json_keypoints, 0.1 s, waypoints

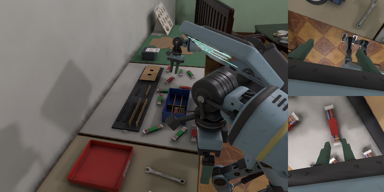R 424 -649 58, 12 23 -96, 87 -49 -1, 29. L 314 357 330, 0 0 -100, 0 -100 0, 110. Base. Camera 387 749 781, 15 -82 -55, -99 -16 -4
{"right": {"points": [409.5, -676.8, 173.3, 403.0, -636.5, 57.8, 445.8, -660.7, 57.5]}, "left": {"points": [313.6, 357.5, 450.3, 313.8, 292.5, 330.3, 313.6, 422.5, 330.2]}, "base": [0.0, 0.0, 0.000]}

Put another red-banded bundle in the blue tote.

{"right": {"points": [408.5, -675.4, 144.9, 401.2, -636.6, 28.9, 444.1, -660.6, 28.6]}, "left": {"points": [313.8, 357.5, 450.2, 313.9, 292.4, 330.3, 313.8, 422.4, 330.2]}, "base": [-0.1, 0.0, -0.001]}
